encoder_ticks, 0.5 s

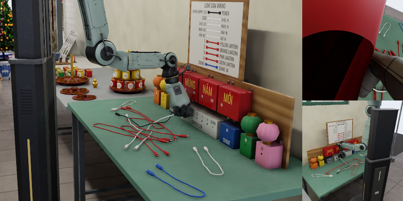R joints -35 4 83 -16 -80 112, 486 237 39, 7 45 -89, 33 -85 -41, 0, tips 23 43 129, 25 65 132, 8 54 76, -13 52 67. Torso joints 834. Base. Camera 314 -1598 546, 1 97 -23, 100 -1 2
1650,2096,2987,1868,1140,3326,0,23,43,129,25,65,132,8,54,76,-13,52,67,834,0,0,2048

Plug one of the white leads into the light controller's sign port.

1652,2115,2969,1869,1140,3323,0,26,64,117,29,44,116,8,54,76,-13,52,67,834,0,0,2048
